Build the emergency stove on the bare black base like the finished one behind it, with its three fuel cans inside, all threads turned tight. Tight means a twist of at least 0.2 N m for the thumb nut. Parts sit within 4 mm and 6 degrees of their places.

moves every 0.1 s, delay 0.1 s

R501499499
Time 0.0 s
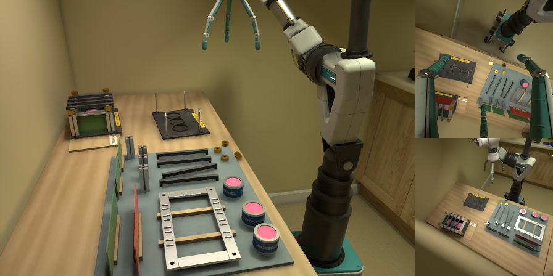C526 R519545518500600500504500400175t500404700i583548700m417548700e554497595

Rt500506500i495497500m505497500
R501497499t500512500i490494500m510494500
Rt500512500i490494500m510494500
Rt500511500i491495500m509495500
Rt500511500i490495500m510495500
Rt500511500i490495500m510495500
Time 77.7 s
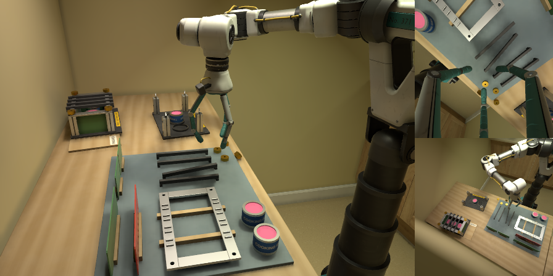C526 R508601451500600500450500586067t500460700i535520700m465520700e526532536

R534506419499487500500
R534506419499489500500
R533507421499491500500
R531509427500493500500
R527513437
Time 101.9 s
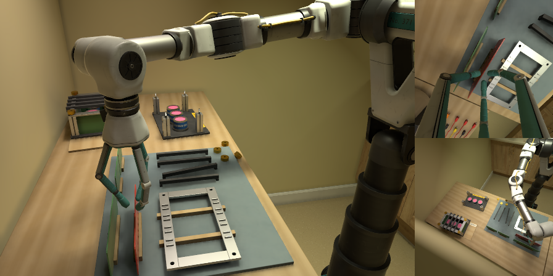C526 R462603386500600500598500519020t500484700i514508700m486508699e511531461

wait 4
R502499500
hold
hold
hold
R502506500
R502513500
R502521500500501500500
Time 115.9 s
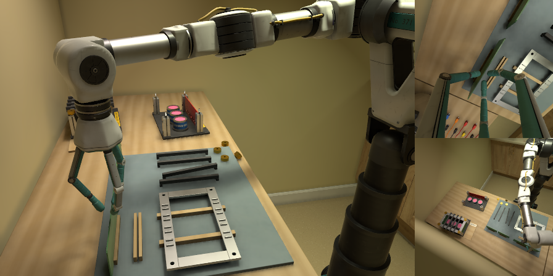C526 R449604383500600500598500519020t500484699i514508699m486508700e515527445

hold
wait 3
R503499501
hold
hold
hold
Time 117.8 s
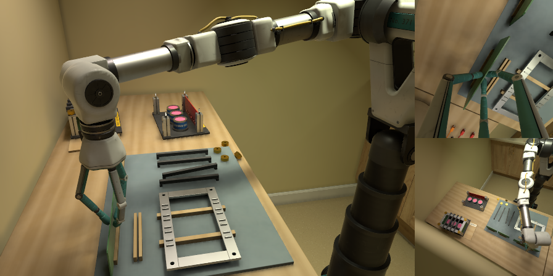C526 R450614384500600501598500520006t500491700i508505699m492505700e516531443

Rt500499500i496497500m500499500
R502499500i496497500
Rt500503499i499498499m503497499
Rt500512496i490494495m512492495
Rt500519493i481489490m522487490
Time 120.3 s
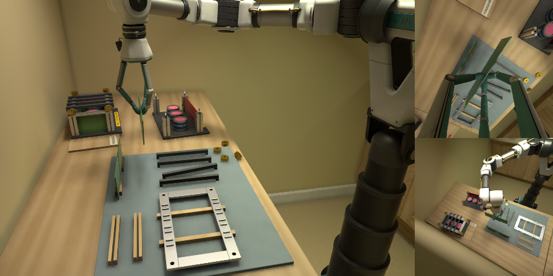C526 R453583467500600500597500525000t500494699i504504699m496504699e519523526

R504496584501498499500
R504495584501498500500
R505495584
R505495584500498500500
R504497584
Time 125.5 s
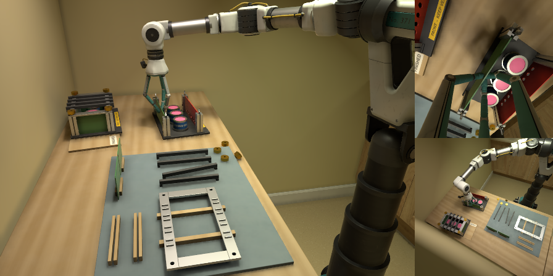C526 R455614543503600499595497530000t500493699i504504699m496504700e542529554

Rt500499500i501501500m498501500
Rt500498500i502501500
Rt500495500i504502500m495502500
Rt500495500i505502500m495502500
Rt500497500i504501500
Rm498500500
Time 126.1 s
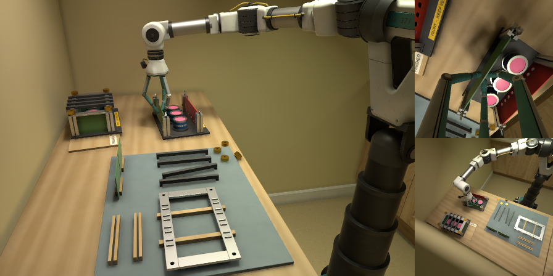C526 R455614543503600499595497530013t500486699i510507699m489507700e542529554

hold
hold
R502488499
R502477498t500497500i503501500m497501499
R500464494
R499459486m498501500
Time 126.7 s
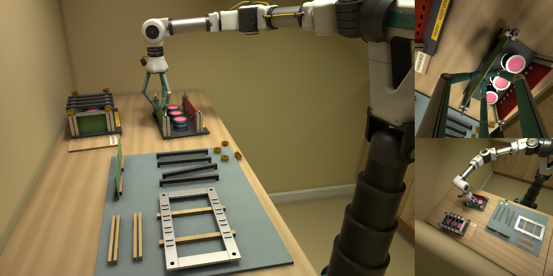C526 R455610543503600499595497530017t500485699i512507699m487507699e542528554

R493461467500501500500
R489469447
R485481429501502500500
R483490420501503501500
R482496416501504501500
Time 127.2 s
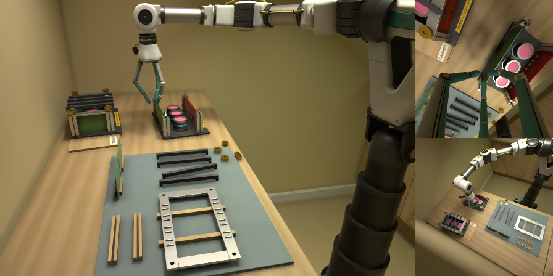C526 R450597525503600499596498529020t500483699i514508699m486508700e537525550

R482499415501505501500
R482500414500505501500
R481501414500504502500
R481500415500504502500
R482501416500504502500
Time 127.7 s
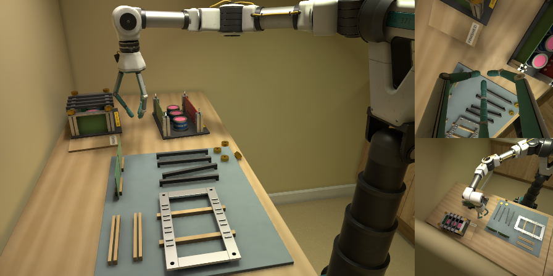C526 R442598490501600500597499523020t500483699i514508699m486508700e523527532

R484504424
R487509435500502501500
R492514455
R496516474
R499512489
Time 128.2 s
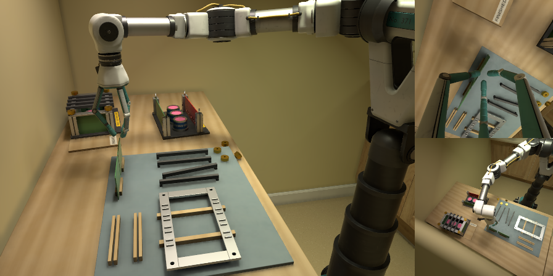C526 R435602462500600500598500519020t500483699i514508699m486508700e512529508

hold
hold
hold
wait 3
R501505500
R501512501
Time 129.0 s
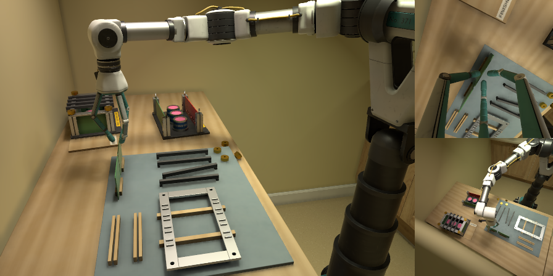C526 R435604461500600500598500519020t500483699i514508699m486508700e512530507

R501519501
R501522500t500502500i498499500m503499500
R502520500t500504500i496498500m505498500
R502516499t500504500
R502509499t500504500i496498500m504497500
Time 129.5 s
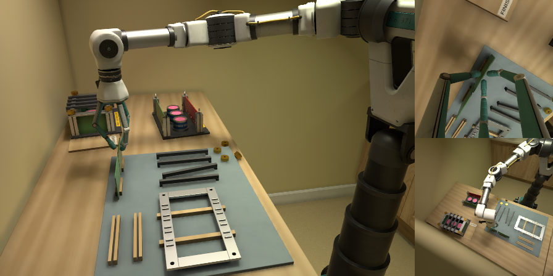C526 R434611462500600500598500519015t500485699i512507699m488507700e512533507

Rt500504500i496498500m504497500
Rt500504500i496498500m504497500
Rt500504500i496498500m505498500
Rt500499500i496498500m501500500
Rt500499500i496497500
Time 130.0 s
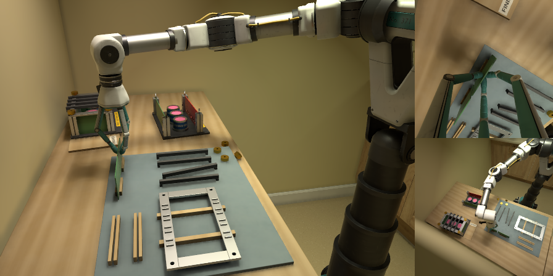C526 R435614462500600500598500519003t500491700i507504699m494504700e513534506

Rt500504499i497497499m505496498
Rt500513496i488492494m515491493
R501493500t500520492i479487488m524486488
R501483500t500521491i476486486m526485486
R503469506i476486487m526485486
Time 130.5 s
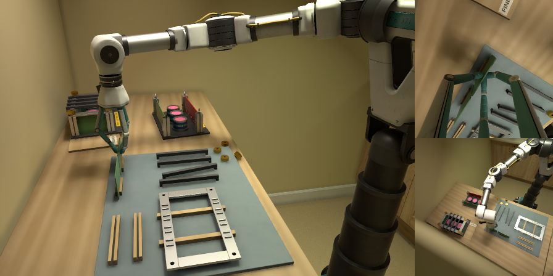C526 R435614462500600500598500519000t500492699i504503699m496503699e513534506

R506455516501502500500
R510449533500507500500
R514452552500515500500
R518460568500523500500
R520470577500530500500
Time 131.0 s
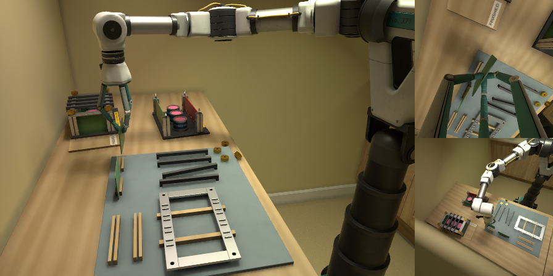C526 R437596474499600500600501509000t500493698i504503699m496503699e517526521

R522478581500535499500
R522483583500537499500e531491551
R522486583500538499500
R522487583500538500500
R522488583500538500500
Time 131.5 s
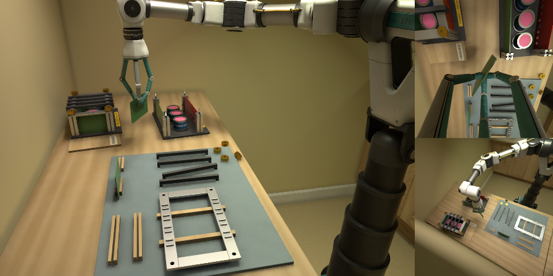C526 R445589505500600500594500465000t500493698i504503699m496503699e527523539

R522488584501537500500
R522488584501537499500
R522488583501538499500
R522489583501536500500
R522491583501533500500
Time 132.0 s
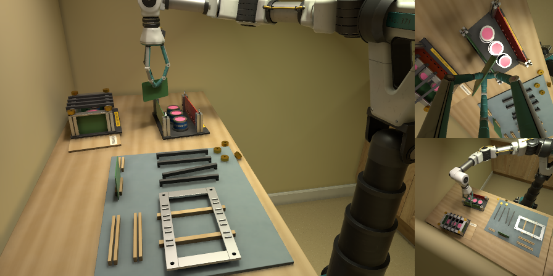C526 R453585540500600500562500421000t500493698i504503699m496503699e542521555

R521498578501526500500
R518509567500517500500
R513518549500510500500
R508522529
R505518513
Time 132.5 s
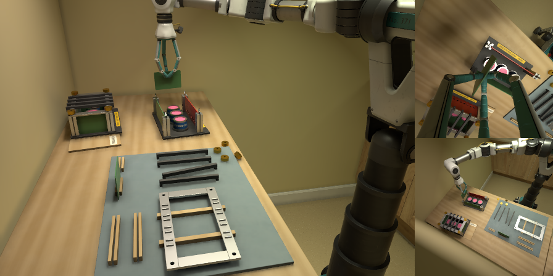C526 R461586571501600500531499405000t500493698i504503699m496503699e550520561

R503510503
R502503499501500501500
hold
hold
R502498499
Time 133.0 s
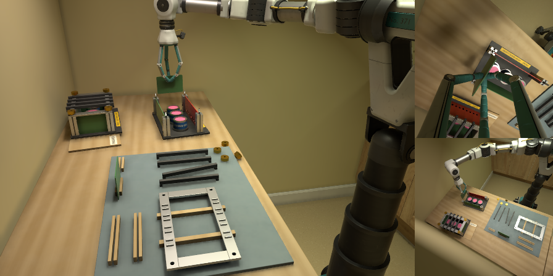C526 R462591574500600500529500404000t500493698i504503699m496503699e551521562

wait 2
R502499499499499500500
R502501499498499501500
R501503499498499501500
R502504500
R502504499
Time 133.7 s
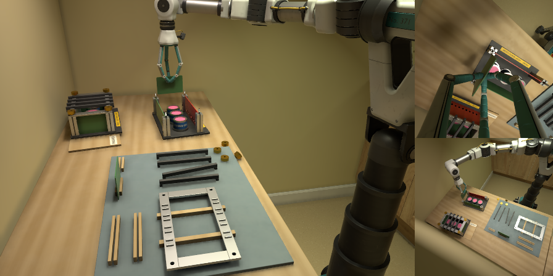C526 R461592574500600499530499405000t500493698i504503699m496503699e552522562

R502505499
R502505499
R502505499
R502505499
R501505499
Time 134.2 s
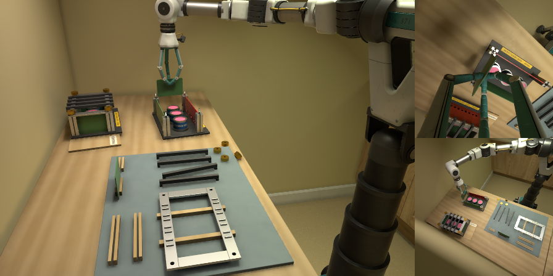C526 R462595574499600498530499405000t500493698i504503699m496503699e552522562

R501506499
R501506498
R502504498
hold
hold
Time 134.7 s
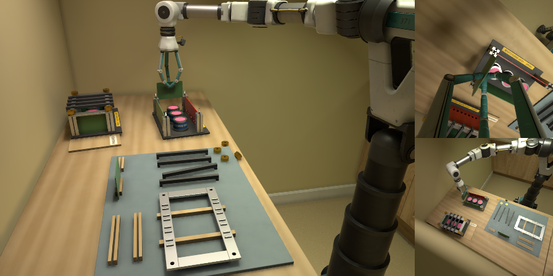C526 R461598574499600498530499405000t500493698i504503699m496503699e552523562

hold
R502506499
R502514499
R502525499
R501531499
